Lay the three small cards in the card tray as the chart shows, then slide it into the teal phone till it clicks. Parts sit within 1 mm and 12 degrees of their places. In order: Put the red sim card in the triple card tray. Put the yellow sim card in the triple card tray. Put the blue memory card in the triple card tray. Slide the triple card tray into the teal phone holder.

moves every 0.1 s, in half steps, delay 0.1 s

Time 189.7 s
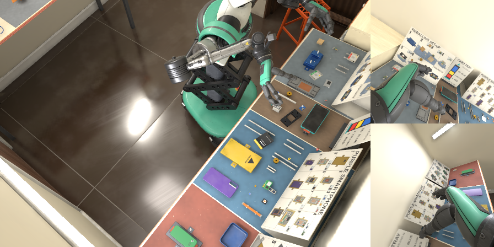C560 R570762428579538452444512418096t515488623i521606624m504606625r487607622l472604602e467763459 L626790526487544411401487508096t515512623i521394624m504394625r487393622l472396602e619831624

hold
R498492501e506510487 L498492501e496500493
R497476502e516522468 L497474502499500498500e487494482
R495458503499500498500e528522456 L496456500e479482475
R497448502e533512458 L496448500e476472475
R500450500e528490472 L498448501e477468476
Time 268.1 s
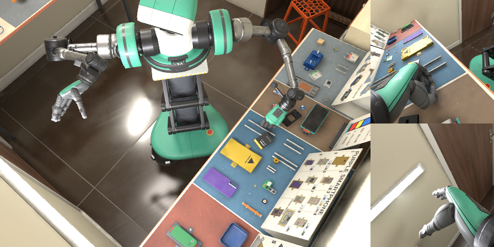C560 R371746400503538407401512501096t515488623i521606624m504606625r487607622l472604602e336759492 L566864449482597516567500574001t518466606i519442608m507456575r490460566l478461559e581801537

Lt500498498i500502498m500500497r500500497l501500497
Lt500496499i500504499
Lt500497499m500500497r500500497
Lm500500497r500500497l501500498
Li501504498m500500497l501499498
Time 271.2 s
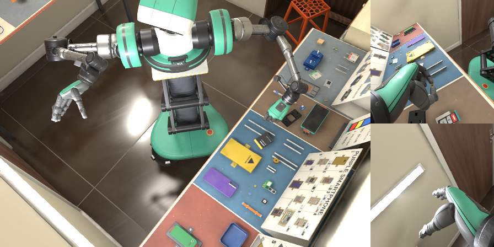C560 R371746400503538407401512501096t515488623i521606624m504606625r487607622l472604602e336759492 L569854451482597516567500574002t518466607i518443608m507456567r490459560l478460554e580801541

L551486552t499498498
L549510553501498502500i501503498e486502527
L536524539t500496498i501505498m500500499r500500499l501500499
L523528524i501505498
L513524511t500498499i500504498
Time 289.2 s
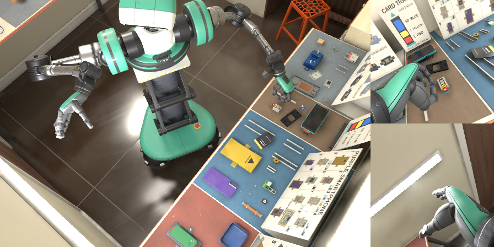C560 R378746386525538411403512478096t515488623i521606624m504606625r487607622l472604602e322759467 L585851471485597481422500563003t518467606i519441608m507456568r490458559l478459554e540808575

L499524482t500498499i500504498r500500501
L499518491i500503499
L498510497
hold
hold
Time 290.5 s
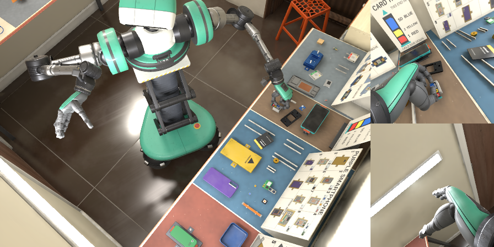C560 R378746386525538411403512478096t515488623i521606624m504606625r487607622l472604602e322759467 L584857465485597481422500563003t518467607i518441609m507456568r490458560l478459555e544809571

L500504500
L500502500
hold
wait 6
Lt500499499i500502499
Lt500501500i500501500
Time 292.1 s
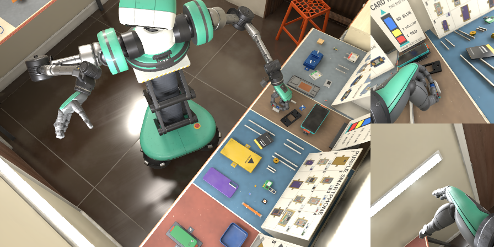C560 R378746386525538411403512478096t515488623i521606624m504606625r487607622l472604602e322759467 L583858465485597481423500564005t518468606i518440609m507456568r490458560l478459555e544809570

Lt500499500m500500505
L500500500r500500502l501501502
L500502500r500500502l500500502
L502502499m500500501r500500502
L503502498
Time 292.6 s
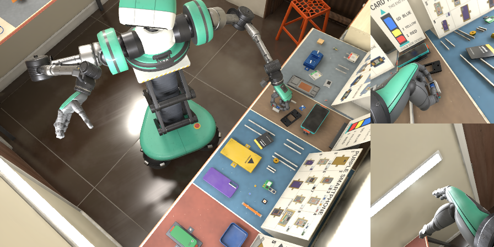C560 R378746386525538411403512478096t515488623i521606624m504606625r487607622l472604602e322759467 L583858465485597481423500564007t518469606i518438608m507457573r490459563l479461558e544809570

Lr500501501
L502500499r500501501
L500498500
L500494500
L501490502r500500501
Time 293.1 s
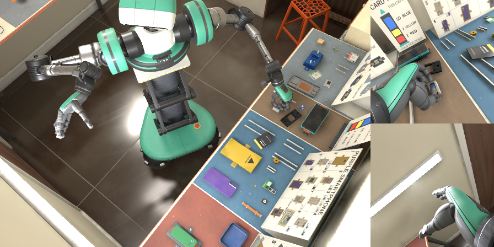C560 R378746386525538411403512478096t515488623i521606624m504606625r487607622l472604602e322759467 L584858464485597481423500564006t518468606i518437608m507457574r490459565l479461559e544809570

L501490502
L503492505500498500500
L504494511
L505496513
L505498513
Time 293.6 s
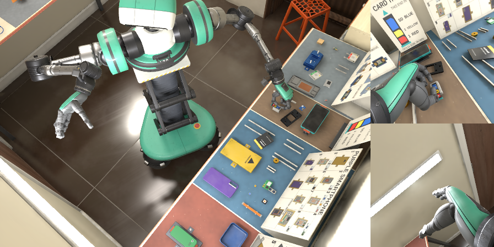C560 R378746386525538411403512478096t515488623i521606624m504606625r487607622l472604602e322759467 L584856466485597481422500563006t518468606i518437608m507457574r490460566l479461559e543809571

L505500509
hold
hold
hold
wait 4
L500498500500504500500t500499499i500501499
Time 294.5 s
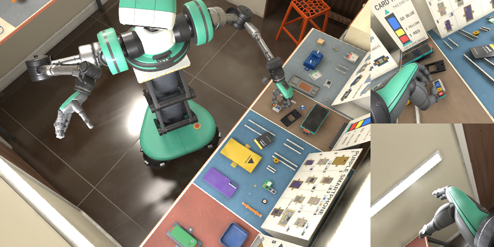C560 R378746386525538411403512478096t515488623i521606624m504606625r487607622l472604602e322759467 L585856467485597481422500563006t518468606i518437608m507457574r490460566l479461559e543809572

L500498500500510500500t500496498i500504498m500500498r500500498l500499498
L500498500500516500500t500499500i500501500m499500500r500501500l501500500e509482504
L501498502500524500500t500498499i500502499m500500499r500500498l500500499
L500496500500536500500t500498500i500502500m500500497r500500497l501500498
L502496499500546500500t500501500i500500501m500500501r500500501l500500501
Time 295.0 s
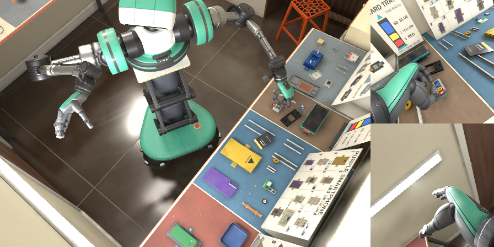C560 R378746386525538411403512478096t515488623i521606624m504606625r487607622l472604602e322759467 L585856467482597484433500574003t518466605i518440607m506457573r490460565l479461558e544806572

L501496497500552500500t500499500i500502500m500499500r500499500l501500500
L500496496500556500500t500502501i500499501m500500502r500500502l500500502
L497498495500558500500m500500502r500500501l500500501
L496500493498558501500
L496500493498558501500
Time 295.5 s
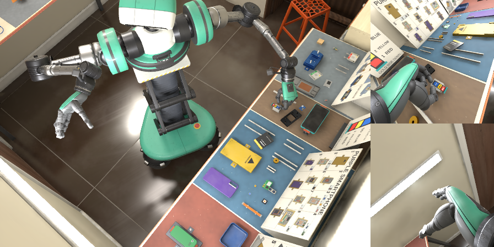C560 R378746386525538411403512478096t515488623i521606624m504606625r487607622l472604602e322759467 L584855467477597495476499597003t518466606i518440608m506457574r490460566l479461559e551800567

L497500495500558500500
L497502495499556498500
L497502495499556498500
L497502495500556500500
L497500495500556500500
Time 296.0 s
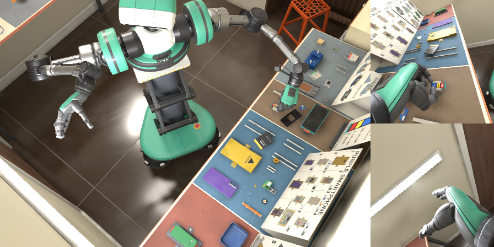C560 R378746386525538411403512478096t515488623i521606624m504606625r487607622l472604602e322759467 L584856466477597507527500596004t518467606i518440608m506457574r490460566l479461559e557798555

L497502495500548500500
L497502495500538500500
L496500498500526500500
L499500498500518500500
L499502498500512500500
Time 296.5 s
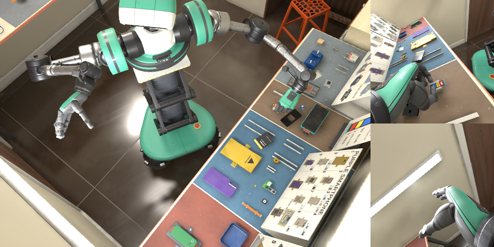C560 R378746386525538411403512478096t515488623i521606624m504606625r487607622l472604602e322759467 L583856465480597514559500581004t518467606i518440608m506457574r490460566l479461559e559802541

L499504498
L499506498500502500500
L499506498
hold
hold
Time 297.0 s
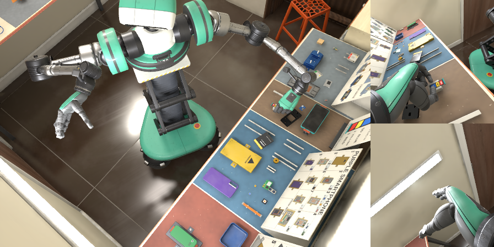C560 R378746386525538411403512478096t515488623i521606624m504606625r487607622l472604602e322759467 L583857465481597515562500578004t518467606i518440608m506457574r490460566l479461559e558803538

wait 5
L499502503
L499504503
L498504501
hold
L499500498
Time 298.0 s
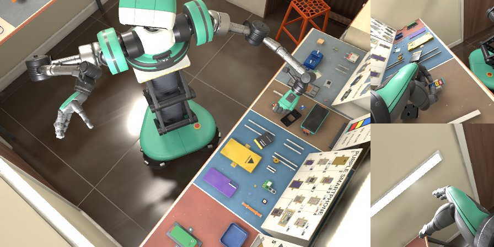C560 R378746386525538411403512478096t515488623i521606624m504606625r487607622l472604602e322759467 L583858465481597515562500578004t518467606i518440608m506457574r490460566l479461559e558804539

L498500497
hold
L499498498
L500494500
L500490500
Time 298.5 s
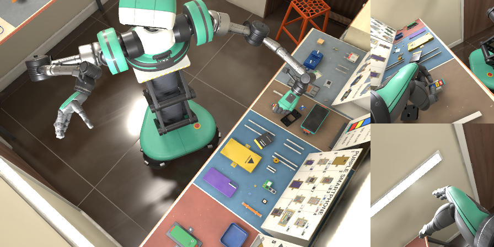C560 R378746386525538411403512478096t515488623i521606624m504606625r487607622l472604602e322759467 L582858465481597515562500578004t518467606i518440608m506457574r490460566l479461559e558804538

L500490500
L502492499
L508494498
L513496495
L513498495
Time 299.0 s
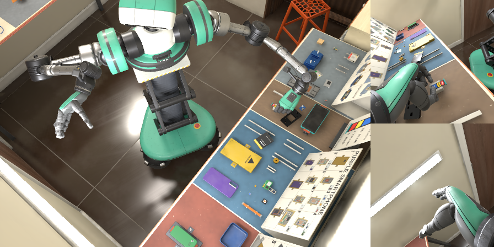C560 R378746386525538411403512478096t515488623i521606624m504606625r487607622l472604602e322759467 L583856464481597515562500578004t518467606i518440608m506457574r490460566l479461559e559803538

L511498496
L507500496
hold
hold
hold
hold
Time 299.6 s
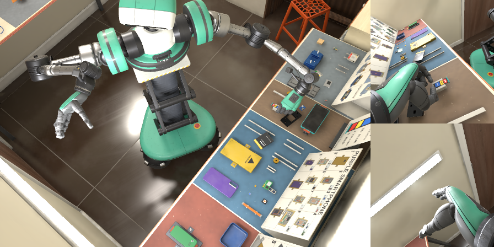C560 R378746386525538411403512478096t515488623i521606624m504606625r487607622l472604602e322759467 L585856463481597515562500578004t518467606i518440608m506457574r490460566l479461559e559804535

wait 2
L498498504496500493500t500506502i499494500
L495496507490500487500
L492494509485500481500t499505501
L488494511480498477500t500502499
L484496512476498475500
L481496511476500475500t500500499e479498575
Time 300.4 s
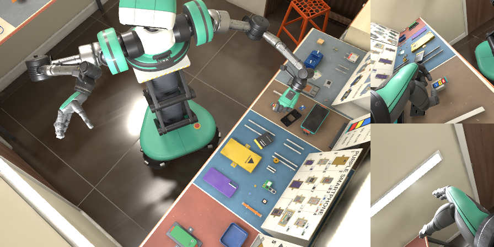C560 R378746386525538411403512478096t515488623i521606624m504606625r487607622l472604602e322759467 L584855465494600505562500578013t517473608i517434608m506457575r490460566l479461559e559800547

L481498511476500475500e459540565
L481504515473498469500e442558568
L482506517470498464500
L485506518472498468500
L489506513479498475500
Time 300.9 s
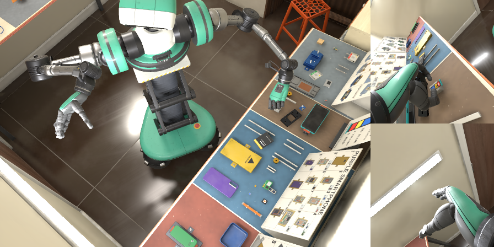C560 R378746386525538411403512478096t515488623i521606624m504606625r487607622l472604602e322759467 L580855467521596481562502578013t517473607i517434608m506457575r490460566l479461559e548807566

L492506507486500483500
L495504503491500489500
L497502502494500494500
hold
hold
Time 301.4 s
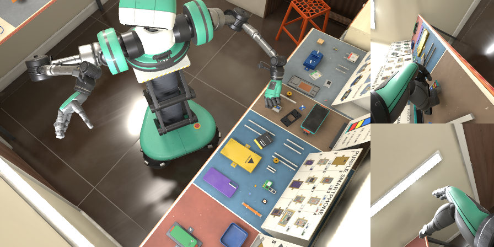C560 R378746386525538411403512478096t515488623i521606624m504606625r487607622l472604602e322759467 L579856468535588469562504579013t517473607i517434608m506457575r490460566l479461559e538813573

hold
hold
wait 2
L499506498
L499512498
L499516498
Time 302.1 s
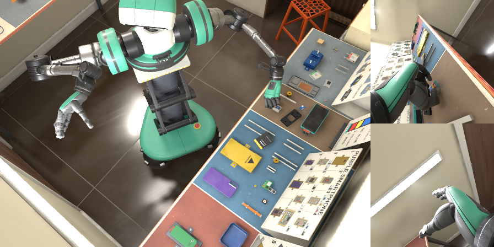C560 R378746386525538411403512478096t515488623i521606624m504606625r487607622l472604602e322759467 L579857468535588468562504578013t517473607i517434608m506457575r490460566l479461559e538813573

L497514499
L498510501
L500506500
hold
hold
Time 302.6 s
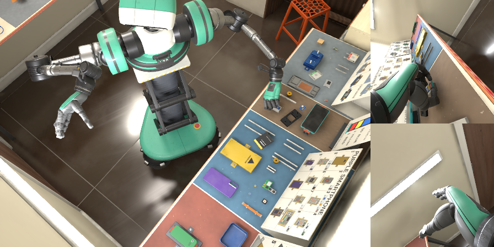C560 R378746386525538411403512478096t515488623i521606624m504606625r487607622l472604602e322759467 L579860468535588468562504578013t517473607i517434608m506457575r490460566l479461559e538814573

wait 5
Lt500495500i500505500
hold
Li501505500
Lt500498500i501505500
Lt500503500i501505500
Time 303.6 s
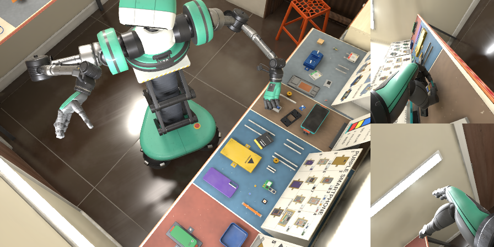C560 R378746386525538411403512478096t515488623i521606624m504606625r487607622l472604602e322759467 L579860468535588468562504578006t517469607i518438608m506457575r490460566l479461559e538814573

Lt500502499i500501499
Lt500500498i500501498m500500498r500500498l500500499
Lm500500497r500500497l500500498
Lt500497499i500502499l501500497
Li500502500m500500497r500500497
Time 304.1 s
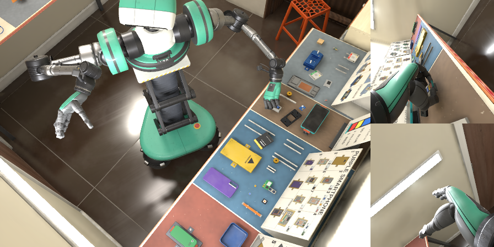C560 R378746386525538411403512478096t515488623i521606624m504606625r487607622l472604602e322759467 L579860468535588468562504578006t517469605i518441607m506457573r490460564l478461558e538814573

Lm500500497r500499498l501499498
Lr500499498
Li500503499m500500498l500499499
hold
hold
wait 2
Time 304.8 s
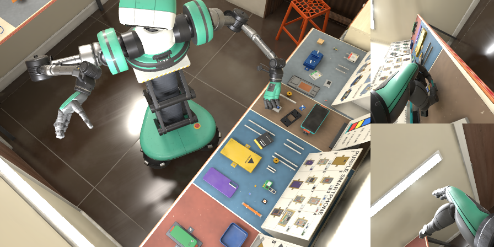C560 R378746386525538411403512478096t515488623i521606624m504606625r487607622l472604602e322759467 L579860468535588468562504578004t517468606i518441608m506457568r490459561l479460555e538814573

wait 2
L500498500
L500494500
L500490500
L500488500
L500484500
L500486500
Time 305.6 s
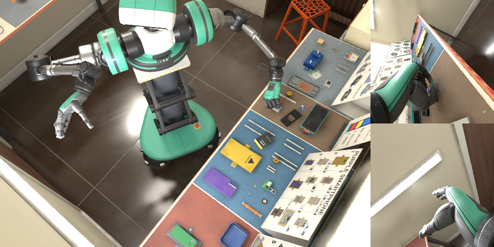C560 R378746386525538411403512478096t515488623i521606624m504606625r487607622l472604602e322759467 L579859468535588468562504578004t517468606i518441608m506457568r490459561l479460555e538814573

L500492500
hold
hold
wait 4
L509500495
L519500489
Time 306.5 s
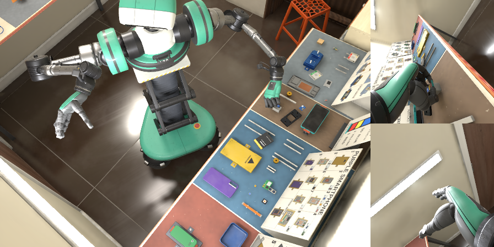C560 R378746386525538411403512478096t515488623i521606624m504606625r487607622l472604602e322759467 L579857468535588468562504578004t517468606i518441608m506457568r490459561l479460555e538813573

L530498480499502498500
L541498472
L561498458497502499500
L575498450497502499500
L572498453
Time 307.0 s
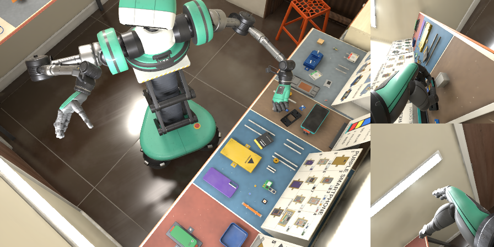C560 R378746386525538411403512478096t515488623i521606624m504606625r487607622l472604602e322759467 L590856460535588467563504577004t517468606i518441608m506457568r490459561l479460555e545812565

L560498460499502498500
L543498470
L530498480497502499500
L520498486
L513498490
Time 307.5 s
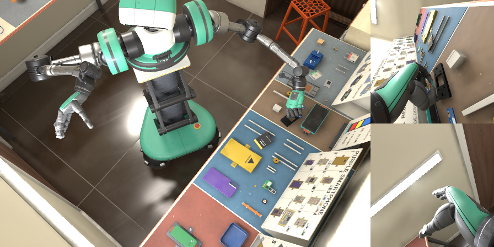C560 R378746386525538411403512478096t515488623i521606624m504606625r487607622l472604602e322759467 L602856452534587466564505576004t517468606i518441608m506457568r490459561l479460555e553811550

L507500496
hold
hold
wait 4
L502500499499500498500
L505500497
